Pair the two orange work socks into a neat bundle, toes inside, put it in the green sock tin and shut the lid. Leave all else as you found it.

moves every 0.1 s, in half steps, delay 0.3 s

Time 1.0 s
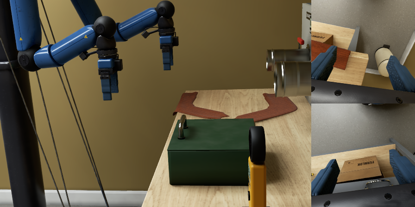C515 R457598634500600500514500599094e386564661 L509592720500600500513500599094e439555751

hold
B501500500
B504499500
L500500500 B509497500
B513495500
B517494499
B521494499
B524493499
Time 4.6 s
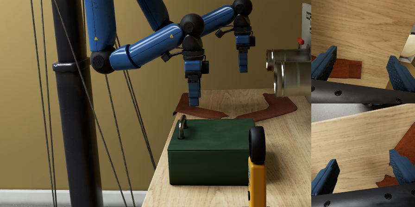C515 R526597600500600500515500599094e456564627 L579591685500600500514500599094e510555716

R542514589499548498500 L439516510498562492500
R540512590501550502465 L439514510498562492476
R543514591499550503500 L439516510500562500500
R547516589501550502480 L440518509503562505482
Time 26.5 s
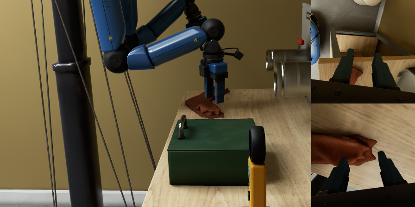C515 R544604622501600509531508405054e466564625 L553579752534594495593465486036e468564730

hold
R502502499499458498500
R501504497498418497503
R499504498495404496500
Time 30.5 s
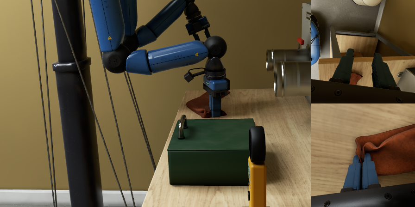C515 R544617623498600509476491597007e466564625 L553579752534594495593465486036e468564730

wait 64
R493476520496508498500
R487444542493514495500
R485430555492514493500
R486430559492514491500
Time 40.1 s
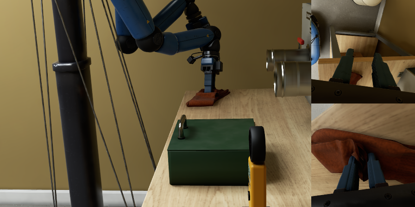C515 R546613685489592462537539584026e492553655 L553579752534594495593465486036e468564730

R512460525516500479509
R525450539524506477500
R533456550526516485513
R543470558529526497500
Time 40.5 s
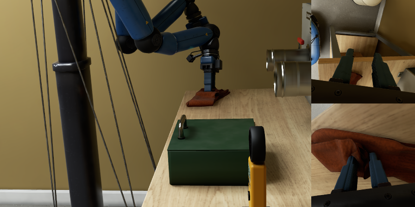C515 R548608688498595470541528587035e490554654 L553579752534594495593465486036e468564730

R552484562529530506500
R543494547521524509500
R519498521509510504500
hold
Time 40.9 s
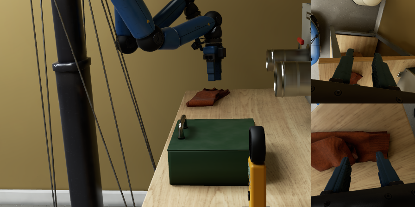C515 R557602699496599488555512582048e497550657 L553579752534594495593465486036e468564730

hold
hold
hold
R502528499
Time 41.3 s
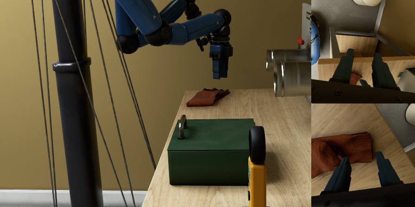C515 R559602702494600493559509580048e499548658 L553579752534594495593465486036e468564730

R503556501
R502562499
R502554499
R499540498
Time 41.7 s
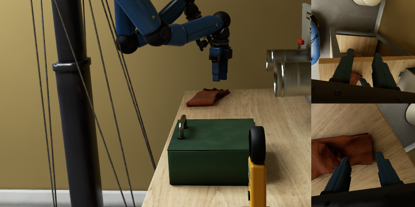C515 R559610702494600492559510580048e499548658 L553579752534594495593465486036e468564730

R497526499
R500512500
R500506500500500500460
R500506500500500500460
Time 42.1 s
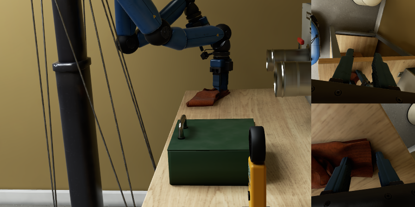C515 R559617702494600492559509580047e500547658 L553579752534594495593465486036e468564730

R500506500500500500460
hold
R499504498499500503490
R499506498500500500490
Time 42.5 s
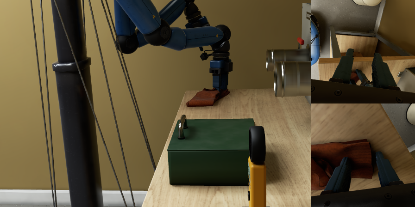C515 R559617702495600493559508580034e500548658 L553579752534594495593465486036e468564730

R499506498500500500490
R499506498500500500490
R499506498500500500490
R499506498500500500493
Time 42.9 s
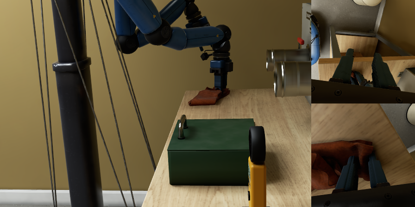C515 R559617702495600493559509580024e500547658 L553579752534594495593465486036e468564730

R499506498500500500493
R500506500500500500493
hold
hold
hold
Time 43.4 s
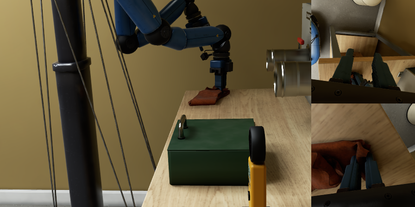C515 R559617702495600493559509580014e500547658 L553579752534594495593465486036e468564730

hold
hold
hold
hold
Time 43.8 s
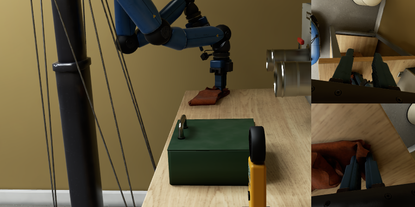C515 R559617702495600492559509580008e500547658 L553579752534594495593465486036e468564730

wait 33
R489474485505500497500
R478442469512500493500
R468434456516494491500
R461436449516488491500
R457446442517484493500
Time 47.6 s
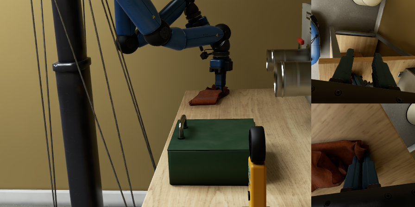C515 R558613700496600495559506580006e495552653 L553579752534594495593465486036e468564730

R457460437517478493500
R460480435520476491500
R465498432525476490500
R473514433525476488500
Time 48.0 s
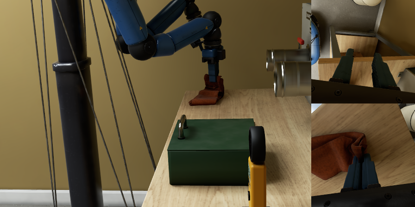C515 R550601689503600508551492586006e481560640 L553579752534594495593465486036e468564730

R477526437526478485500
R482532448522484490500
R486536460517492493500
R490540471513498495500
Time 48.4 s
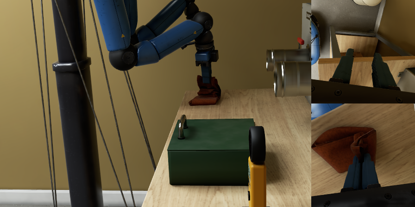C515 R543602673509595530531469590006e464564628 L553579752534594495593465486036e468564730

R493540476510500497500
R495526484506500499500
hold
hold
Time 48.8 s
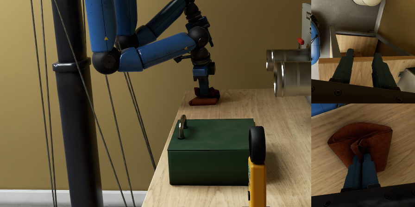C515 R540611665512591541526458587006e455564625 L553579752534594495593465486036e468564730

hold
hold
hold
R500500500500500500522
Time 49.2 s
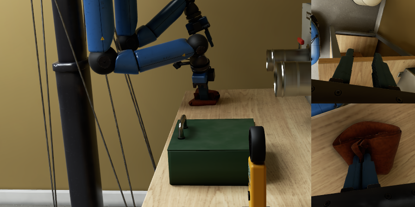C515 R540612664512590542526457586006e454564625 L553579752534594495593465486036e468564730

hold
R500500500
hold
hold
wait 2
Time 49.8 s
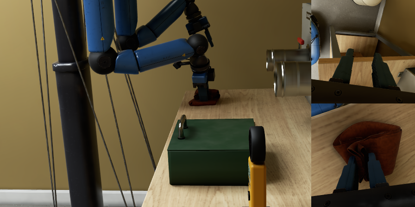C515 R540612664512590542526457586028e454564625 L553579752534594495593465486036e468564730

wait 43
R499484494
R494454482
R493442481496490498509
R495456491489466493500
R499474503484446488520
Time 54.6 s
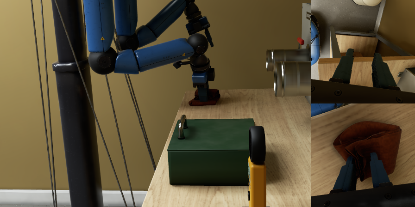C515 R540609663512590542526457586028e454564625 L553579752534594495593465486036e468564730

R502486508480438486500
R502490508479434487521
R501492509479432487500
R503492512480432486511
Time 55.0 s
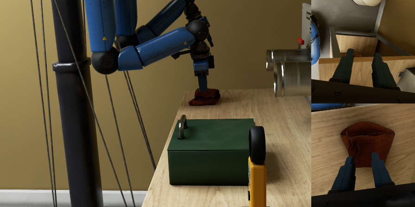C515 R539600662506594535490466594048e459564626 L553579752534594495593465486036e468564730

R503492512480432486500
R504492511479434484511
R507492512478434485500
R508492514479432487511
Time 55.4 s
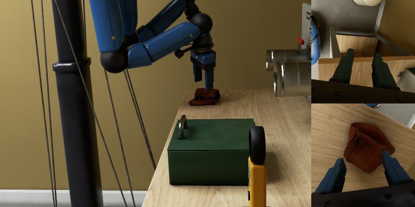C515 R540598665502598521441484579072e466564628 L553579752534594495593465486036e468564730

R508492514480432486500
R506494510484446488500
R502496503492474493500
R500498500
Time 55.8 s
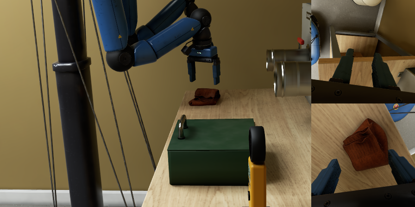C515 R541597668506600507408503540094e469563631 L553579752534594495593465486036e468564730

R500500500500500500500
hold
R502512503499500503500
R503534510497500506500
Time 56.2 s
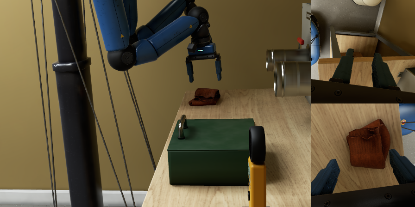C515 R542596668508600504405507529094e469563632 L553579752534594495593465486036e468564730

R504550514494500510500
R505554513494500510500
R505550509497500506500
R500542504
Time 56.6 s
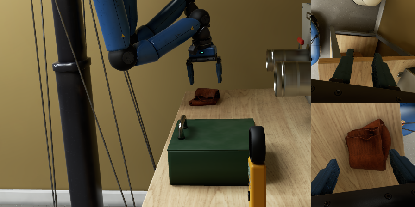C515 R542602669505600502404504529094e471563633 L553579752534594495593465486036e468564730

R498538501
R499538498
R500530500
R500514500
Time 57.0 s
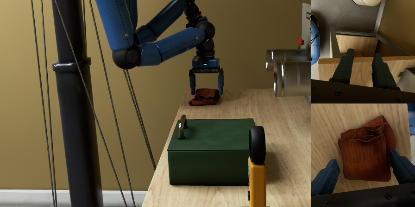C515 R543613671500600499404500529094e472563634 L553579752534594495593465486036e468564730

R500504500
hold
R500502500500500500497
hold
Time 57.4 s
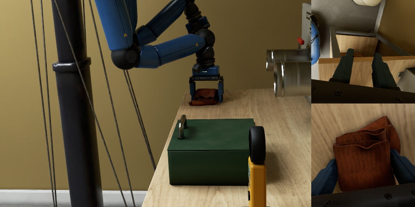C515 R543617671500600500404500529094e472563634 L553579752534594495593465486036e468564730

hold
hold
hold
R500502500499502498497
